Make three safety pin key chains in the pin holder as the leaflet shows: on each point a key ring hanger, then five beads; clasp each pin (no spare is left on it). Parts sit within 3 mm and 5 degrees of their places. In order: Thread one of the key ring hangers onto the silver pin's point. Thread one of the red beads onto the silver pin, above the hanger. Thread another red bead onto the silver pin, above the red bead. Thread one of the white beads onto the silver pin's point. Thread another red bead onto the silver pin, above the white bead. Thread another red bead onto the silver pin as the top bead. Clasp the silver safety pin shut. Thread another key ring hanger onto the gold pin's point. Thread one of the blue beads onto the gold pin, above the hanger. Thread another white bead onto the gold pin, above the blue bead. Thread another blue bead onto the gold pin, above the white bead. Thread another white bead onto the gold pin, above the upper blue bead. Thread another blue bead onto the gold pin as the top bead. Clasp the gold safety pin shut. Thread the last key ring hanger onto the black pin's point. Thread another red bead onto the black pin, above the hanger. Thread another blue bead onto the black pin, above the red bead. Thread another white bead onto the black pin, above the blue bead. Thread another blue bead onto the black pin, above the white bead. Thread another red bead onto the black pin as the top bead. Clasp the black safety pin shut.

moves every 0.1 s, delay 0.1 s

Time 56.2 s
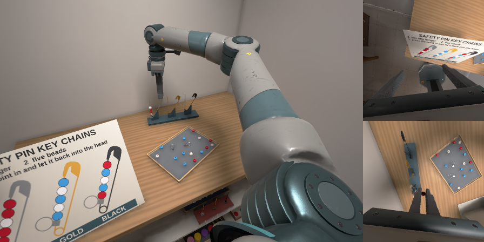C537 R471597434500600499508499400014e535536380 L399559288500600500567500574128e365504211 E452537

R470503517501484500500
R483510510501487500500
R493511504502491500500
R498507501
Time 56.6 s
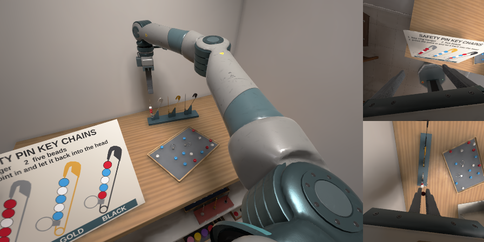C537 R462597439500600499524499403014e523537379 L399559288500600500567500574128e365504211 E452537

hold
hold
R500500498
hold
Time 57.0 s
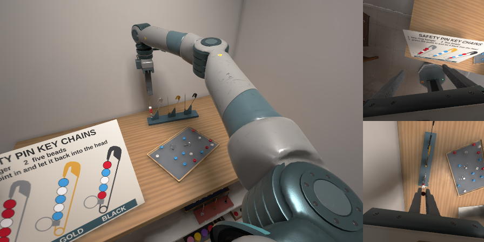C537 R461600440500600500528500404014e522538380 L399559288500600500568500574128e365504211 E452537

hold
hold
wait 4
R500505498
R500511498
